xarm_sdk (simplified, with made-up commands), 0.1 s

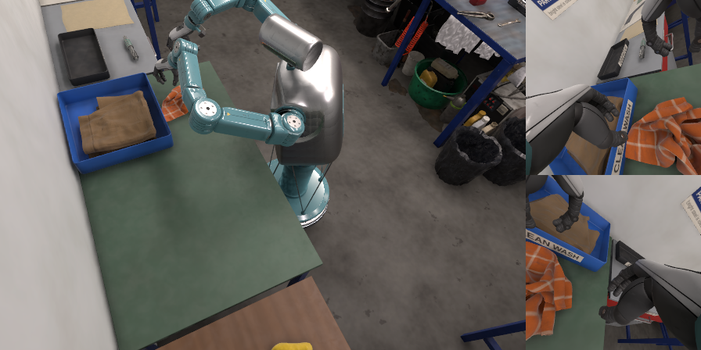R 621 -156 986, 0 0 -100, 98 18 0, 31, tips 15 23 124, 21 70 125, 5 70 125. L 622 28 986, 0 0 -100, -98 20 0, 31, tips 15 -24 124, 21 -70 125, 4 -70 126. Base. Camera 189 1041 1977, 0 -54 -84, -99 -13 8
right.set_servo_cartesian([621.5, -156.5, 985.8, -179.9, -0.1, 100.3])
right.set_gripper_position(277)
right.move_thumb(15.1, 23.5, 124.0)
right.move_index(21.0, 69.8, 125.0)
right.move_middle(4.5, 69.8, 124.8)
left.set_servo_cartesian([621.9, 28.1, 985.6, 179.9, 0.1, -101.6])
left.set_gripper_position(277)
left.move_thumb(15.2, -23.6, 124.4)
left.move_index(21.0, -69.7, 125.4)
left.move_middle(4.1, -70.1, 125.5)
base.move(0.0, 0.0, 0.0)

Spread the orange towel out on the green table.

right.set_servo_cartesian([618.0, -146.4, 980.5, -179.9, -0.1, 96.1])
right.set_gripper_position(263)
right.move_thumb(15.0, 26.3, 123.5)
right.move_index(21.0, 68.5, 124.9)
right.move_middle(4.5, 69.5, 124.8)
left.set_servo_cartesian([620.3, 38.7, 979.6, 179.9, 0.1, -106.4])
left.set_gripper_position(243)
left.move_thumb(15.1, -26.2, 124.0)
left.move_index(21.0, -68.0, 124.9)
left.move_middle(4.1, -68.9, 125.0)
base.move(0.0, 0.1, 0.0)
